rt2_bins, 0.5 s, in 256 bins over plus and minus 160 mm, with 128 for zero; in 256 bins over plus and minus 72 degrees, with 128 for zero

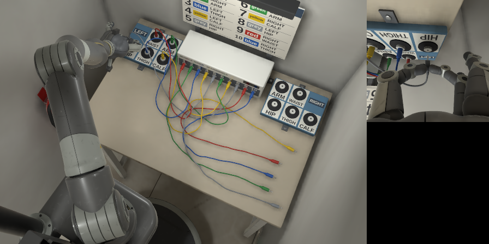R 691 419 80, 71 7 -70, -10 99 0, 4, tips 0 -15 158, 30 94 177, 0 12 161, -30 93 177. Base. Camera 61 -271 1470, 29 21 -93, 52 -85 -3

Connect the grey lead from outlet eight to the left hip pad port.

0 131 128 121 129 124 128 255 128 128 128 128 128 128 128 128 128 128 128 128 128 128 128
